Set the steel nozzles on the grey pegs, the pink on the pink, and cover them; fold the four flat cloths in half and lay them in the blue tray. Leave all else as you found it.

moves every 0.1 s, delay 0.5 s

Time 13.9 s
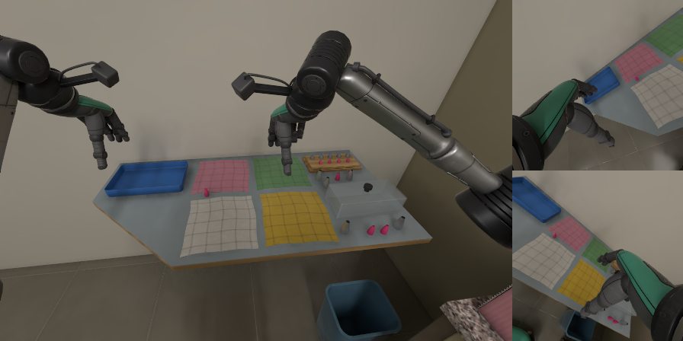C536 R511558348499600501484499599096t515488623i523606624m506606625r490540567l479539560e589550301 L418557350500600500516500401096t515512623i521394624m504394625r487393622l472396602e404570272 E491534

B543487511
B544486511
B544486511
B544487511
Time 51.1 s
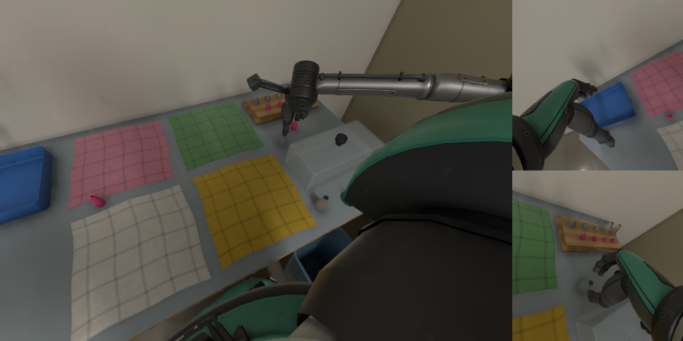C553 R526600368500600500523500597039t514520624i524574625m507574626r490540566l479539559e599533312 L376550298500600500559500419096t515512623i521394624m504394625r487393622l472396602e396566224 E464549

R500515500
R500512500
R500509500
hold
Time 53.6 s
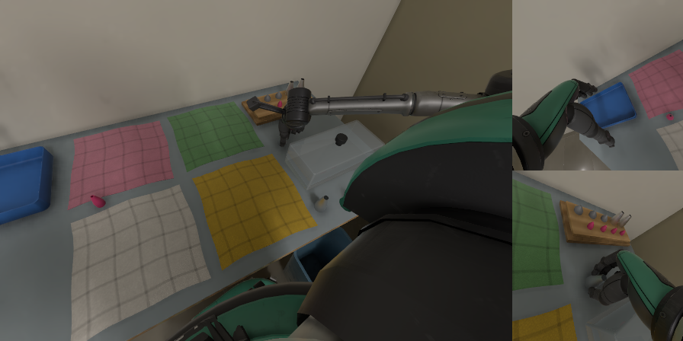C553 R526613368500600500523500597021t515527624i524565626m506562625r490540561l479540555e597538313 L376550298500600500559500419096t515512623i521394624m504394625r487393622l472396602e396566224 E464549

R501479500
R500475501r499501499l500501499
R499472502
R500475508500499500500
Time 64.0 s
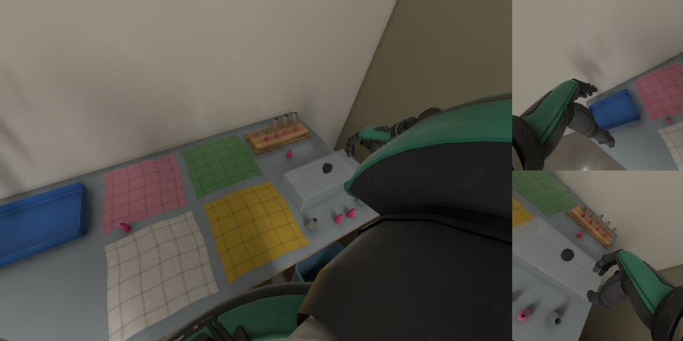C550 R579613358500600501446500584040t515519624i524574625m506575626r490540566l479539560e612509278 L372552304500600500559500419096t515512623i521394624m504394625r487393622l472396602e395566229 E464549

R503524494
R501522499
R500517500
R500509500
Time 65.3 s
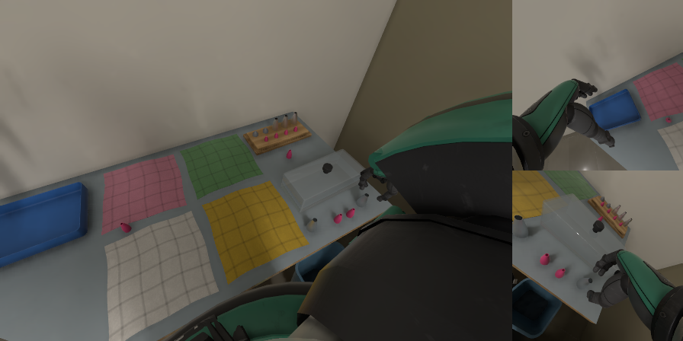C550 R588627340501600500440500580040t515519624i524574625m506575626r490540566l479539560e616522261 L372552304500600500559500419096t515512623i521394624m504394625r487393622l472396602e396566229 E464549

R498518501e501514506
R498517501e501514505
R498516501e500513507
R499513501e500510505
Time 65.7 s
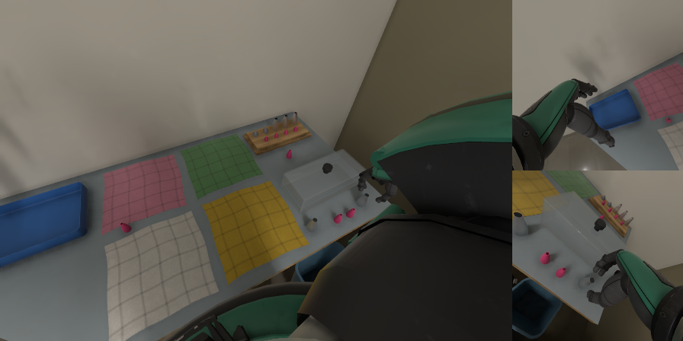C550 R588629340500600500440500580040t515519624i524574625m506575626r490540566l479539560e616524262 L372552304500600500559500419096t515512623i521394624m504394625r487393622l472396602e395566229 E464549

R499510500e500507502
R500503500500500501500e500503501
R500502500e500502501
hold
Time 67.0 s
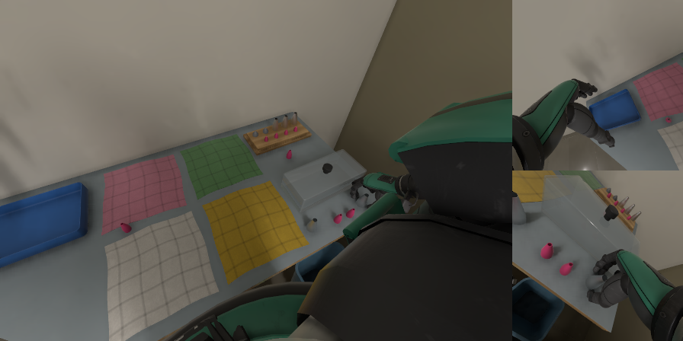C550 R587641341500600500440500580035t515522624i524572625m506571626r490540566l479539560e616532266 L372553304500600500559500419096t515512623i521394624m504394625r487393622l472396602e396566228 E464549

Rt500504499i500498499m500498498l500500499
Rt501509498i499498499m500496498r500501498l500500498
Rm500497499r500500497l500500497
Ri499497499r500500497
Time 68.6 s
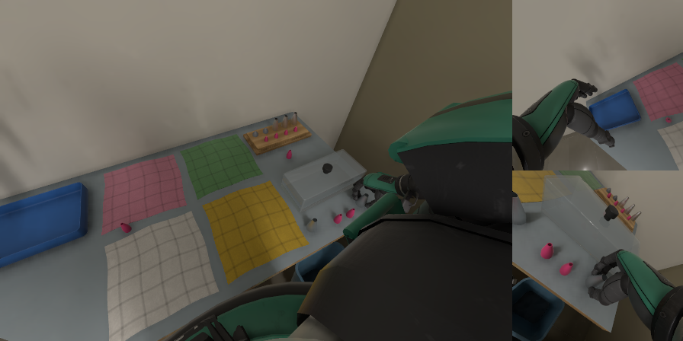C550 R587641341500600500440500580022t515527624i524565625m506563625r491540558l479540553e616532266 L372552304500600500559500419096t515512623i521394624m504394625r487393622l472396602e395566228 E464549

R500469500i499496499r500502499
R500466500
R500465501
R499466503
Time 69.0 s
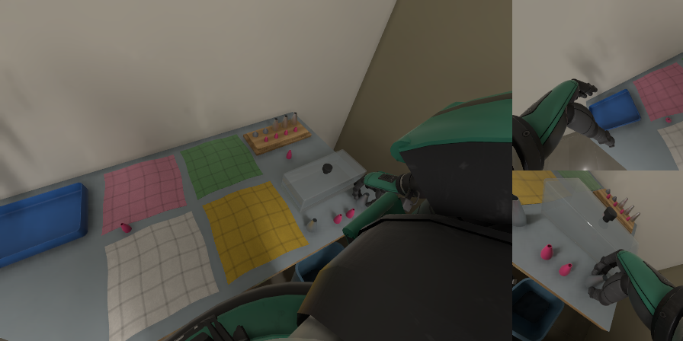C550 R587639341500600500440500580022t515527624i524565625m506563625r490541557l478541552e616532264 L372553304500600500559500419096t515512623i521394624m504394625r487393622l472396602e395566228 E464549

R494473513500501500500
R488481524501503500500
R482490534500504500500
R480496538500504500500
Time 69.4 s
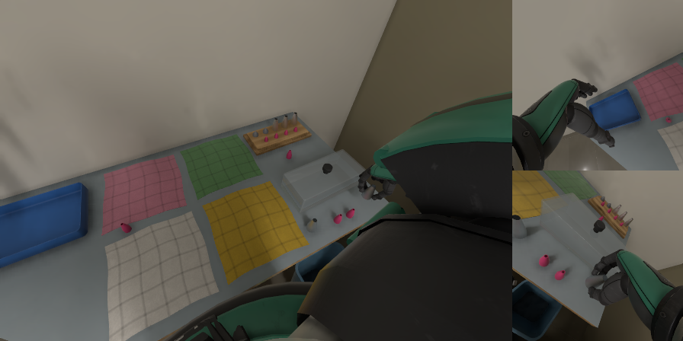C550 R587627341500600500440500580022t515527624i524565625m506563625r490543556l478542551e616524261 L372553304500600500559500419096t515512623i521394624m504394625r487393622l472396602e396566228 E464549

R479499540500505500500
R480500540501505499500
R479499540501505499500e486492547
R478499539501504500500e484496543
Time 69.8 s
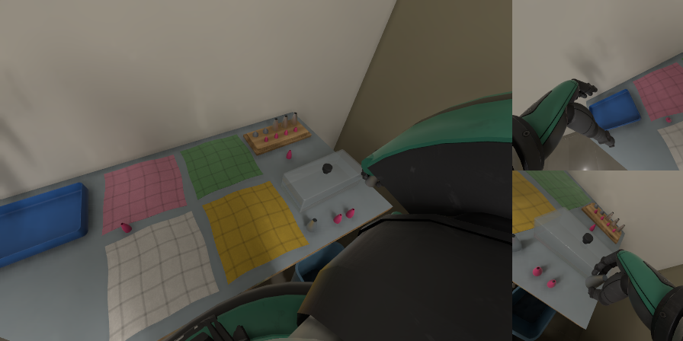C550 R583615347500600500442500582022t515527624i523565625m506563625r490543556l478542551e614515266 L372553304500600500559500419096t515512623i521394624m504394625r487393622l472396602e396566229 E464549

R478499539501504500500e483498540
R478500538500505500500
R474500537501505500500
R471502533501504500500
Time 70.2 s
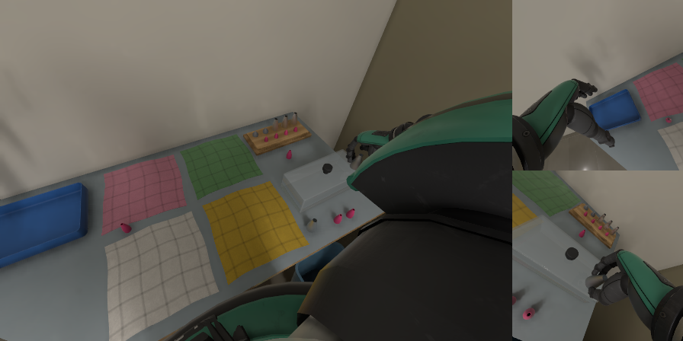C550 R576615361500600500447500585022t515527624i523565625m506563625r490543556l478542551e612511281 L372553304500600500559500419096t515512623i521394624m504394625r487393622l472396602e395566228 E464549

R468503530501504500500
R467502528501504500500
R466503527501504500500
R465503527500504500500
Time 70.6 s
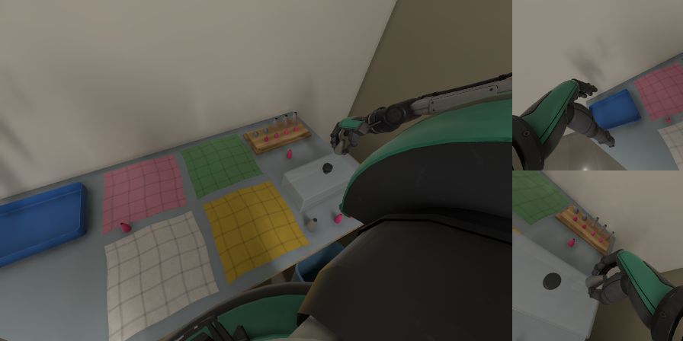C550 R566615378500600499454501589022t515527624i523565625m506563625r490543556l478542551e604512301 L372552304500600500559500419096t515512623i521394624m504394625r487393622l472396602e396566228 E464549

R465504527500504500500
R465503528501504500500
R465504527501504499500
R464504527501504499500
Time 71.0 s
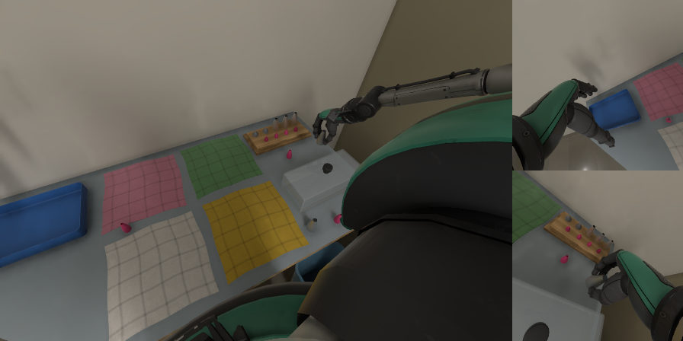C550 R553617390500600500459500591022t515527624i523565625m506563625r490543556l478542551e601524309 L372552304500600500559500419096t515512623i521394624m504394625r487393622l472396602e395566229 E464549

R464504526501503500500
R464503527501503500500
R465503527501503500500
R465504527501504500500
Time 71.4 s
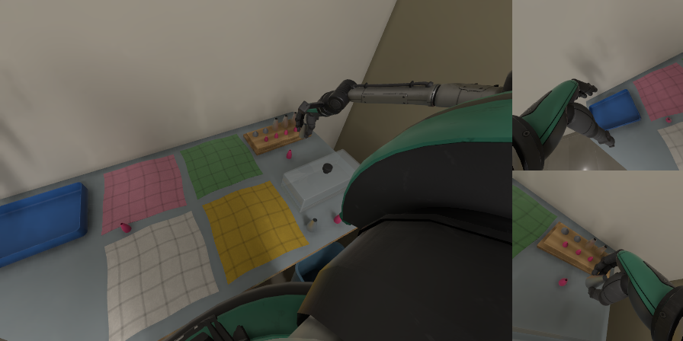C550 R540618399500600500464500593022t515527624i523565625m506563625r490543556l478542551e597537314 L372552304500600500559500419096t515512623i521394624m504394625r487393622l472396602e395566228 E464549

R467504525501504499500
R470505522501503499500
R478508516501502499500
R487513510
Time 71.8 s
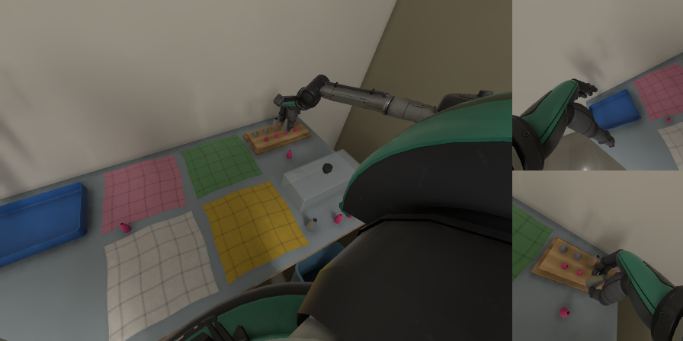C550 R526620410500600500469500595022t515527624i523565625m506563625r490543556l478542551e585552321 L372552304500600500559500419096t515512623i521394624m504394625r487393622l472396602e395566228 E464549

R495513505501500500500
R499512502
R501507500
hold
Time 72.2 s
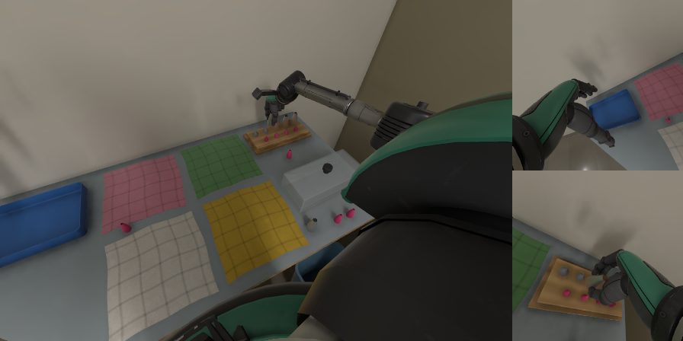C550 R513622420500600499474501596022t515527624i523565625m506563625r490543556l478542551e568560327 L372552304500600500559500419096t515512623i521394624m504394625r487393622l472396602e396566228 E464549

hold
hold
R500502500
R500504500
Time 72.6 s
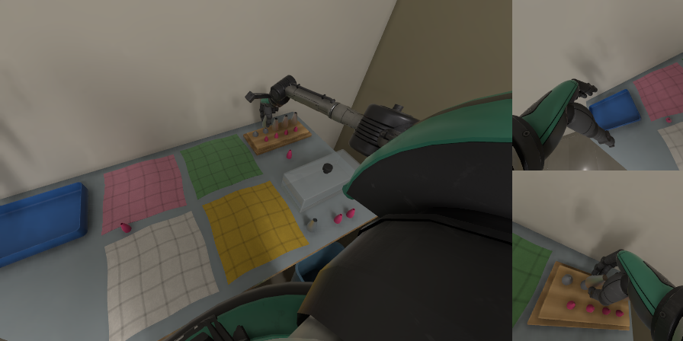C550 R509627423500600500474500597022t515527624i523565625m506563625r490543556l478542551e560563329 L372552304500600500559500419096t515512623i521394624m504394625r487393622l472396602e395566228 E464549

R500507499
R500509499
R500509500
R500508500
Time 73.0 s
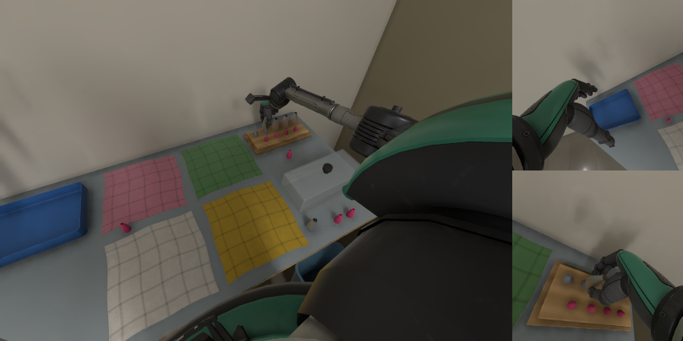C550 R509628423500600500474500597022t515527624i523565625m506563625r490543556l478542551e561563329 L372552304500600500559500419096t515512623i521394624m504394625r487393622l472396602e396566228 E464549

R500507500
R500506500
R500505500
R500503500
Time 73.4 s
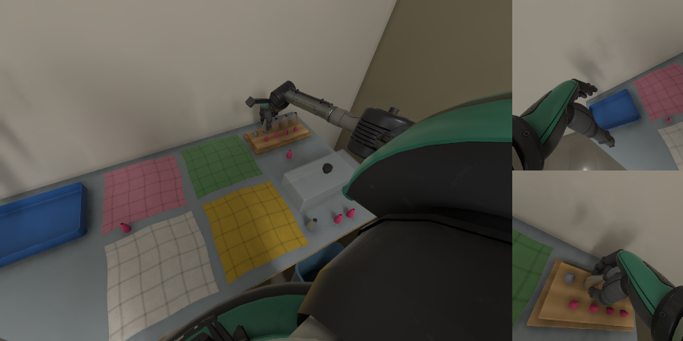C550 R509631423500600500474500597022t515527624i523565625m506563625r490543556l478542551e559564328 L372552304500600500559500419096t515512623i521394624m504394625r487393622l472396602e396566228 E464549

hold
R500500500
hold
hold
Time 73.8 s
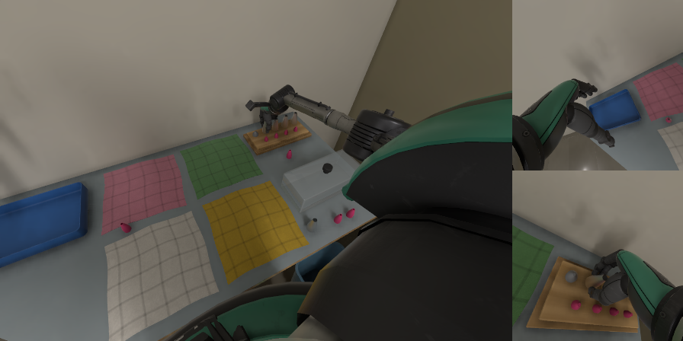C550 R509634423500600500474500597022t515527624i523565625m506563625r490543556l478542551e558565328 L372552304500600500559500419096t515512623i521394624m504394625r487393622l472396602e396566228 E464549

Rt500504499i500498499m500499499
Rt500501500i500499500m500500501
Rt500499500i500501500m500501500
Rt500498500i500502500m500502500
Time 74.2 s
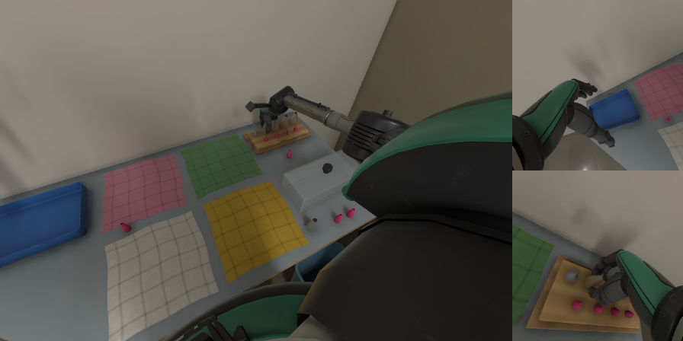C550 R509635423500600500474500597022t515527624i523565625m506563625r490543556l478542551e557565328 L372552304500600500559500419096t515512623i521394624m504394625r487393622l472396602e396566228 E464549

Rt500498500i500503500
Rt500497500i500503500m500503500
Rt500495500i500506500m500508500r500498504l501498502
Rt500497500r500499503l500499502
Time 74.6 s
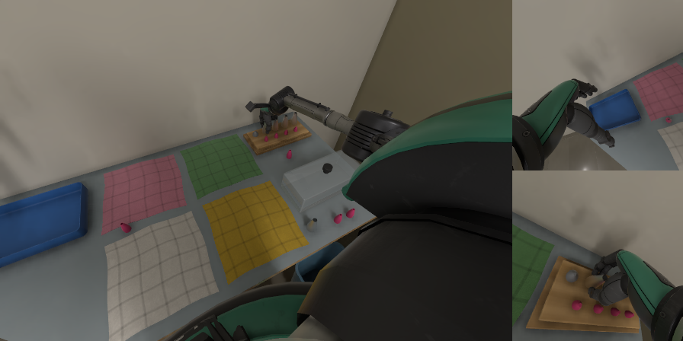C550 R509634423500600500474500597024t515526624i524566625m506564626r490543556l478542551e558565328 L372552304500600500559500419096t515512623i521394624m504394625r487393622l472396602e396566228 E464549

Rt500498500r500498507l501498506
Rr500500504l500500504
Rr500500504l500499502
Rr500500502l500500502
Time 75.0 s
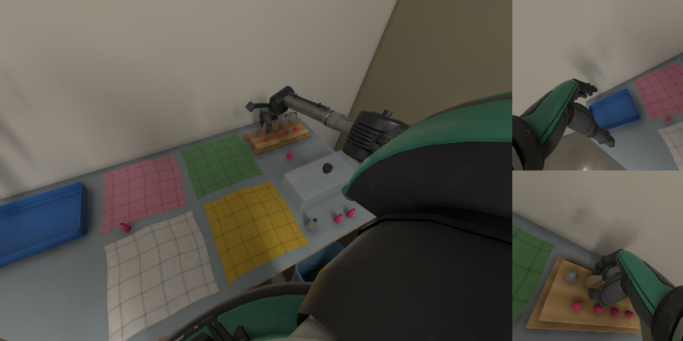C550 R509634423500600500474500597030t515523624i524569625m506567625r490543556l478542551e558565328 L372552304500600500559500419096t515512623i521394624m504394625r487393622l472396602e396566228 E464549

Rr500500502
hold
Rr500499501l501500501
R500499500r500499501
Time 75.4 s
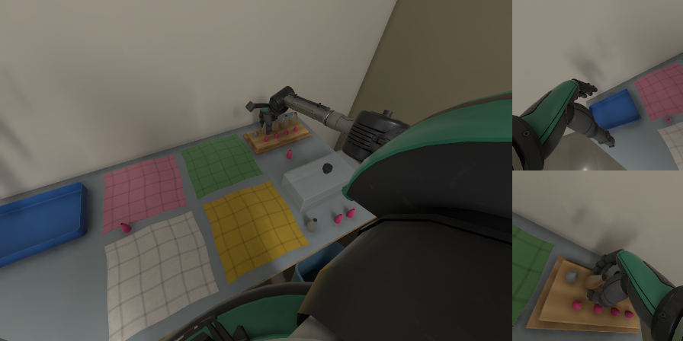C550 R509634423500600500474500597038t515521624i524573625m506574625r490541564l478540557e558565328 L372552304500600500559500419096t515512623i521394624m504394625r487393622l472396602e396566228 E464549

R500494500l500500501
R500489499r500500501
R500482499
R500478499e511490502
R501474497
R502475492
R505481482500497501500
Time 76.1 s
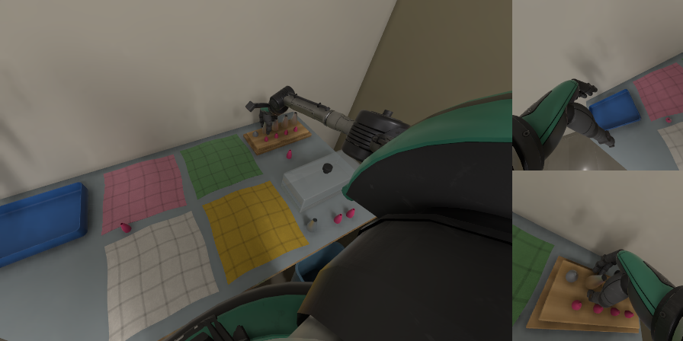C550 R509633423500600500474500597038t515521624i524573625m506574625r490540565l478540559e559564328 L372552304500600500559500419096t515512623i521394624m504394625r487393622l472396602e396566228 E464549

R507490473499494501500
R510497465499491500500
R510499461499491500500
R511500458499491500500
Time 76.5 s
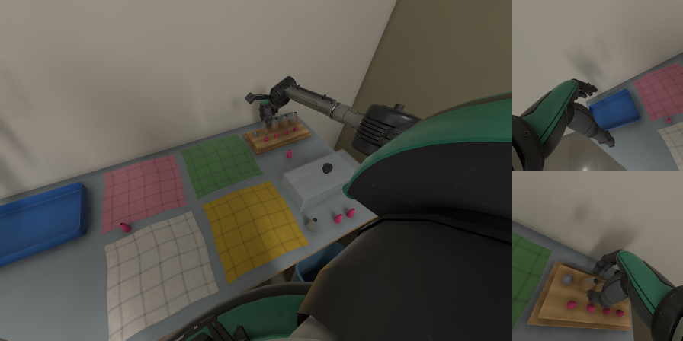C550 R509624422500600501474500597038t515520624i524573625m506574625r490541566l478540559e564560328 L372552304500600500559500419096t515512623i521394624m504394625r487393622l472396602e396566228 E464549

R511500458499491500500
R511500458499491500500
R511500458499491500500
R511500457499491500500
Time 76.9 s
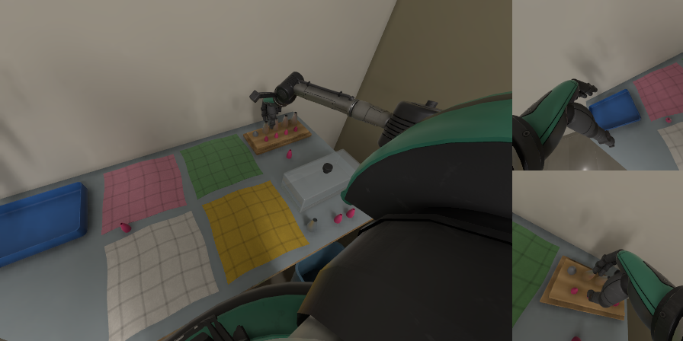C550 R513620411500600501466499594038t515520624i524573625m506574625r490541566l478540559e579556323 L372552304500600500559500419096t515512623i521394624m504394625r487393622l472396602e395566229 E464549

R511500458499491501500
R511500458499491501500
R511500458499491500500
R511500458499491500500
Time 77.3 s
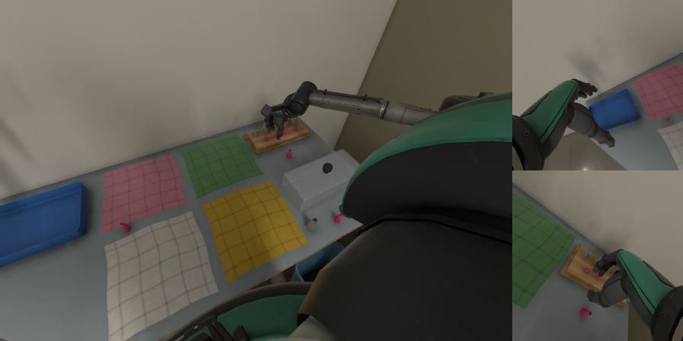C550 R517620396500600501457499590038t515520624i524573625m506574625r490541566l478540559e589549319 L372552304500600500559500419096t515512623i521394624m504394625r487393622l472396602e395566229 E464549

R512500458499490500500
R512500459499490500500
R513501459499490500500
R514500459499489500500
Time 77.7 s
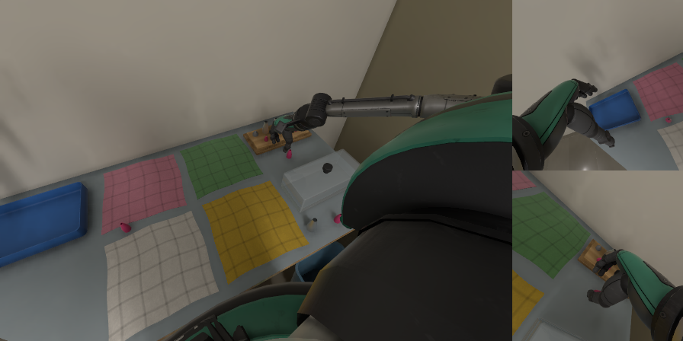C550 R521619380500600501446499584038t515520624i524573625m506574625r490541566l478540559e598536313 L372552304500600500559500419096t515512623i521394624m504394625r487393622l472396602e395566229 E464549

R515500459499488500500
R515501459499487500500
R515501459499487500500
R515501460499488500500
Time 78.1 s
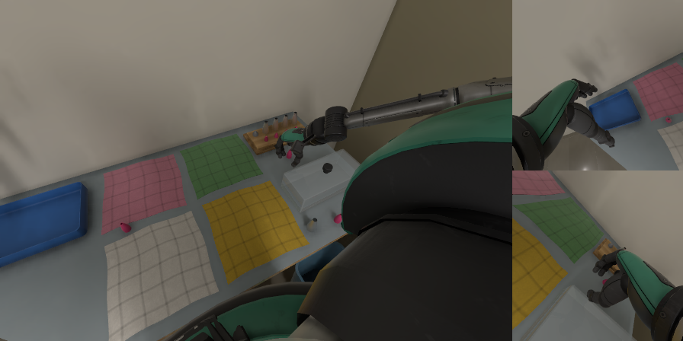C550 R526619363500600501435499576038t515520624i524573625m506574625r490541566l478540559e601522308 L372552304500600500559500419096t515512623i521394624m504394625r487393622l472396602e395566229 E464549

R515501460499488500500
R515501460499487500500
R515501460499488500500
R513503466500491500500
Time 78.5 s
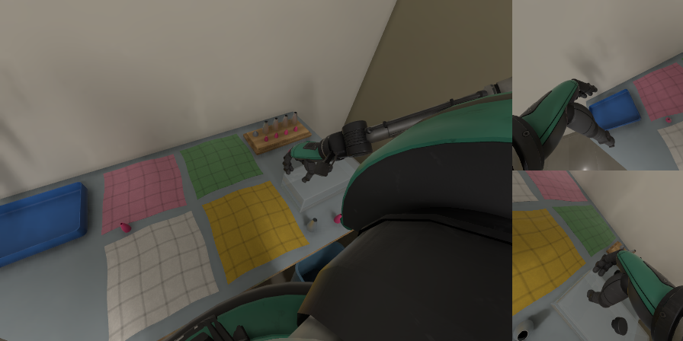C550 R532620345500600501422499563038t515520624i524573625m506574625r490541566l478540559e604510300 L372552304500600500559500419096t515512623i521394624m504394625r487393622l472396602e395566229 E464549

R510506473500495500500
R507513482499502500500
R504518490499508500500
R501518496499510500500
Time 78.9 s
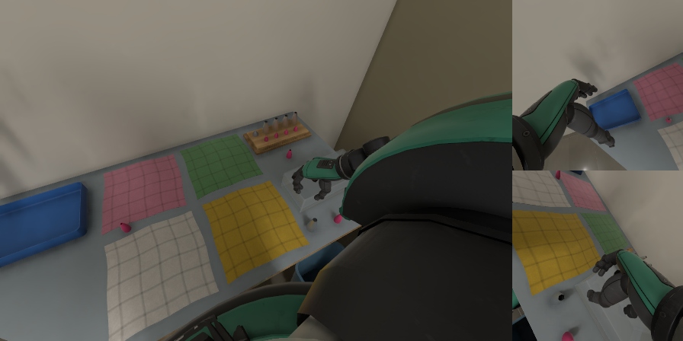C550 R537620331500600501413500550038t515520624i524573625m506574625r490541566l478540559e606507293 L372552304500600500559500419096t515512623i521394624m504394625r487393622l472396602e395566229 E464549

R500514499500508500500
R499507499500505500500
hold
R500500499
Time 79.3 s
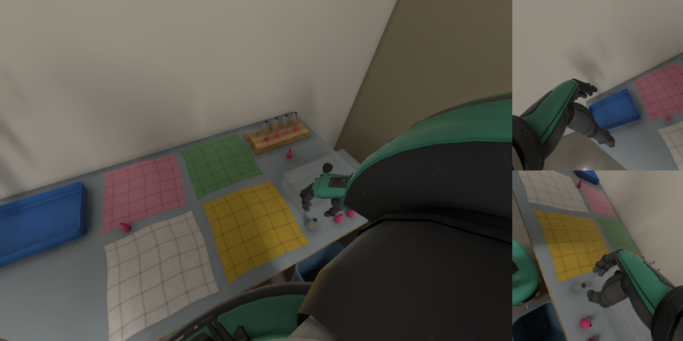C550 R542623319500600500411500545038t515520624i524573625m506574625r490541566l478540559e611510284 L372552304500600500559500419096t515512623i521394624m504394625r487393622l472396602e396566229 E464549

hold
hold
R500504501
R500509500
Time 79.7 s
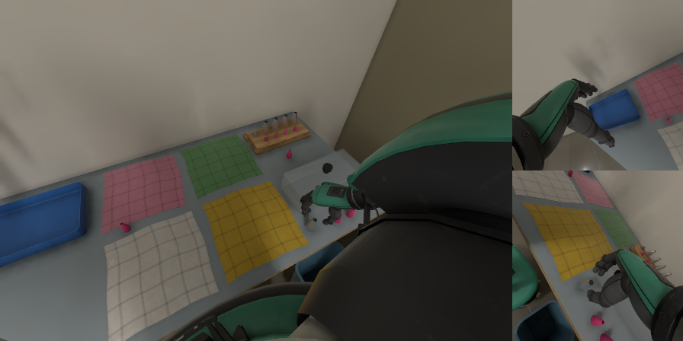C550 R542628319500600501416499554038t515520624i524573625m506574625r490541566l478540559e613516281 L372552304500600500559500419096t515512623i521394624m504394625r487393622l472396602e395566229 E464549

R500514500500499500500
R500517500
R499519500
R500519501
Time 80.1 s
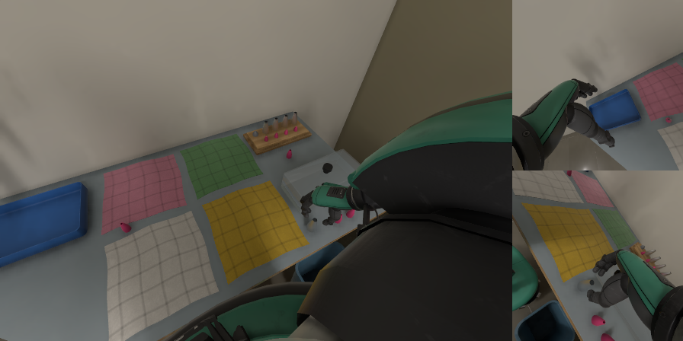C550 R542629318500600500416500554038t515520624i524573625m506574625r490541566l478540559e613517281 L372552304500600500559500419096t515512623i521394624m504394625r487393622l472396602e395566229 E464549

R500516500
R500512500499500500500
hold
R500502500
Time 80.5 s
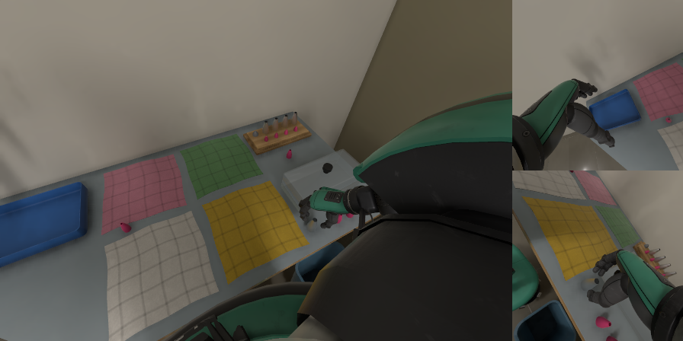C550 R542635319500600500415500553038t515520624i524573625m506574625r490541566l478540559e614524283 L372552304500600500559500419096t515512623i521394624m504394625r487393622l472396602e395566229 E464549

hold
hold
hold
Rt500505500i500495500m500495500
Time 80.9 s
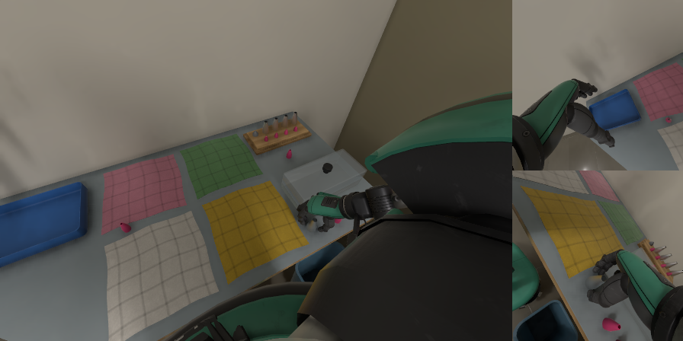C550 R542640319500600500415500553038t515520624i524573625m506574625r490541566l478540559e614528284 L372552304500600500559500419096t515512623i521394624m504394625r487393622l472396602e395566229 E464549

hold
Ri500495500m500495500
Rt500504500i500495500m500495500
Ri500495500m500495500
Rt500504500i500495500m500494500
Rt500501500i500499500m500499500
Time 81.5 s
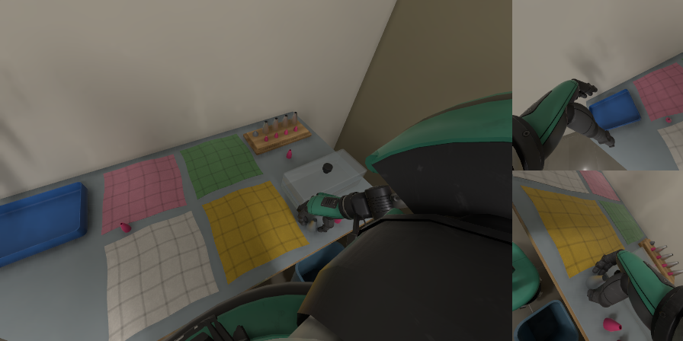C550 R542640319500600499415500553031t515524624i524569625m506570626r490541566l478540559e614528284 L372552304500600500559500419096t515512623i521394624m504394625r487393622l472396602e395566229 E464549

Rt500505499i499498499m500498499r500500499
Rt501509498i499497499m500497498r500500497l501500497
hold
Rt501509498i500495499m500495498r500500497
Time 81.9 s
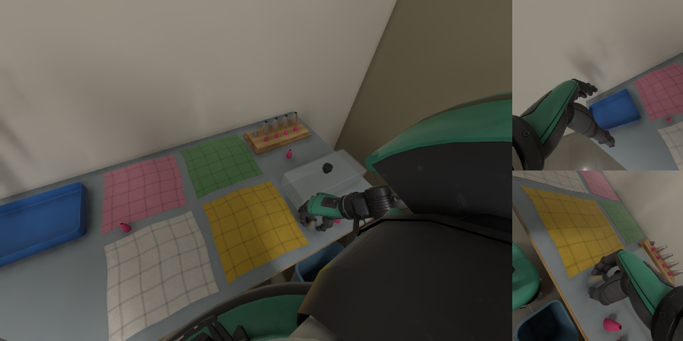C550 R542640319500600500415500553023t515526625i524565626m506565626r490541566l478540559e614528284 L372552304500600500559500419096t515512623i521394624m504394625r487393622l472396602e395566229 E464549

Rr500500497l501500498
Rl501500498
Rr500500497l500500498
hold
R500499500m500496499r500501497l500500498
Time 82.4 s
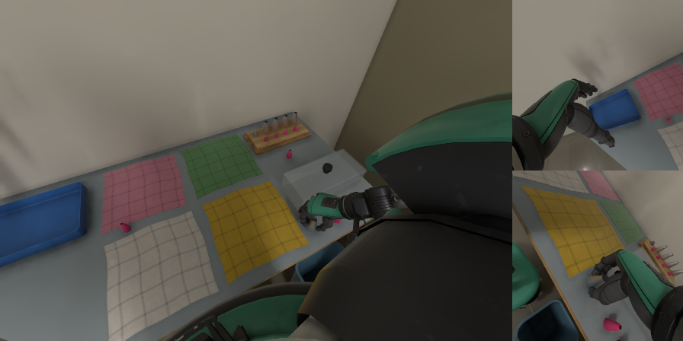C550 R542640319500600499415500553022t515527624i524565625m506565625r490541564l479540557e614528284 L372552304500600500559500419096t515512623i521394624m504394625r487393622l472396602e395566229 E464549

R500495500500499500500
R500489500
R500482500501499500500r500501498l500501498
R499477501501498500500
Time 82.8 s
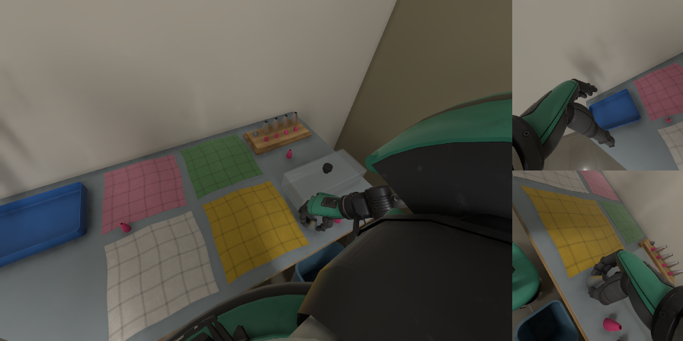C550 R542640319500600499415500553022t515527624i524564625m506564625r490540560l479540554e614528284 L372552304500600500559500419096t515512623i521394624m504394625r487393622l472396602e395566229 E464549

R494474503501497500500
R487473506500496499500t501509498r499501499l500501499
R477476510500495499500
R470480514500495500500
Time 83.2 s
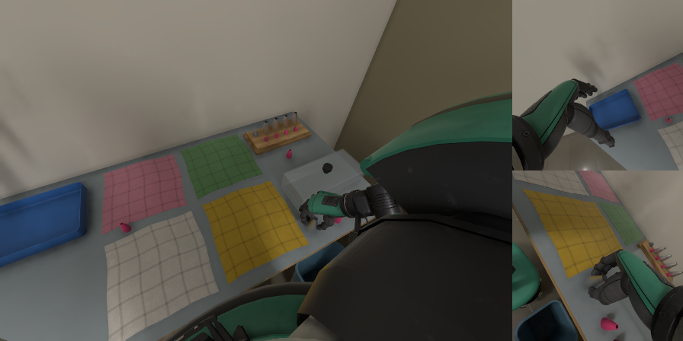C550 R542637319500600500415500552022t515527624i524564625m506564626r490541557l479540552e613524284 L372552304500600500559500419096t515512623i521394624m504394625r487393622l472396602e395566228 E464549

R468485521500496500500
R470489526
R474493531500504500500
R479495536501510501500
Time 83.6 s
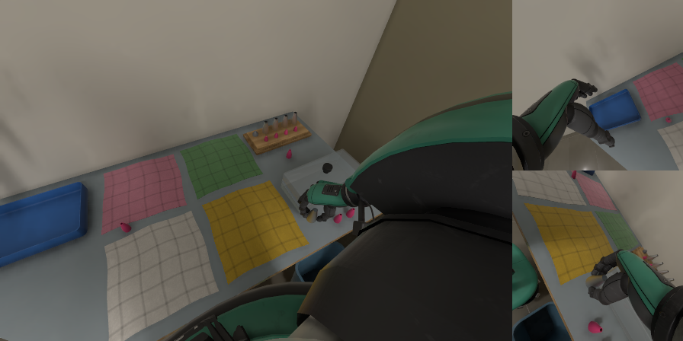C550 R538627320500600500413500549022t515527624i524564625m506564626r490542556l478541551e612517286 L372552304500600500559500419096t515512623i521394624m504394625r487393622l472396602e395566229 E464549

R482497538501512501500
R483497539501511501500
R482498539501511500500
R482498540501511500500
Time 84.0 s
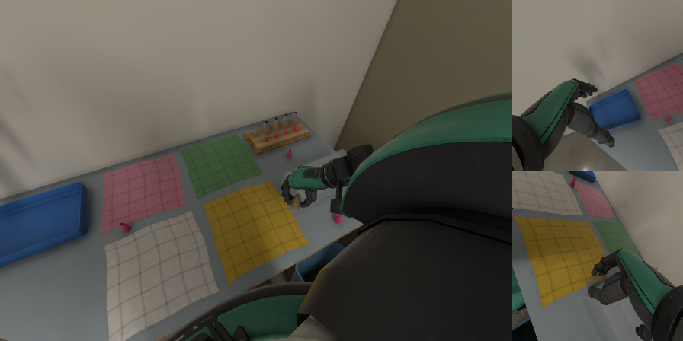C550 R526622328501600500411501545022t515527624i524564625m506564626r490543556l478542550e606514298 L372552304500600500559500419096t515512623i521394624m504394625r487393622l472396602e396566228 E464549

R482498540500510500500
R484498540501510500500
R486499540501510500500
R488500540501511500500
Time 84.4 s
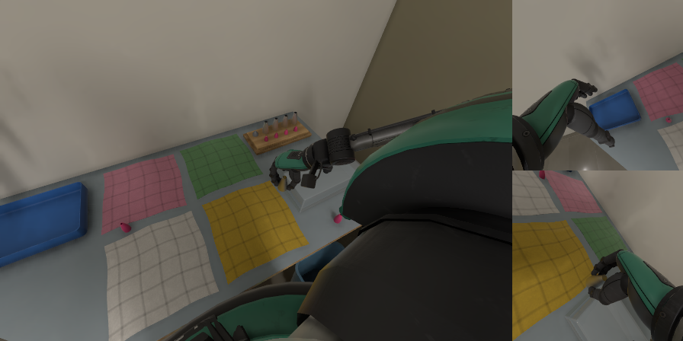C550 R519621343500600500419500558022t515527624i524564625m506564626r490543556l478542550e604521305 L372552304500600500559500419096t515512623i521394624m504394625r487393622l472396602e395566229 E464549

R490500542501512500500
R491500542501512500500
R491501542501511500500e481519514
R491501542501511500500
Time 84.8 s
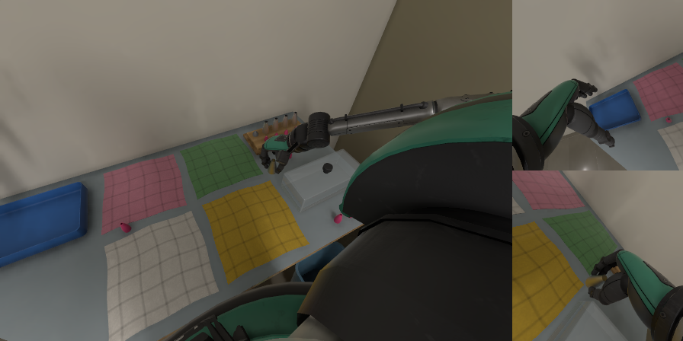C550 R511621361500600500430500571022t515527624i524564625m506564626r490543556l478542550e598535312 L372552304500600500559500419096t515512623i521394624m504394625r487393622l472396602e396566229 E464549

R492500542501511500500
R492501541501511500500
R492501542501511500500
R492501542501511500500
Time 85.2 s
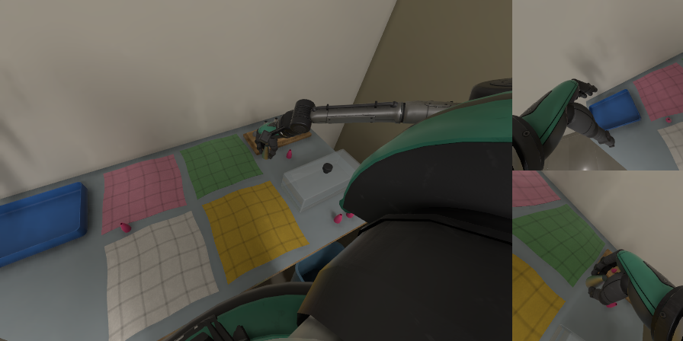C550 R507621378500600500442500581022t515527624i524564625m506564626r490543556l478542550e591544318 L372552304500600500559500419096t515512623i521394624m504394625r487393622l472396602e395566229 E464549

R492501542501511500500
R492501541502511499500
R493501535502511499500
R495501527502510500500
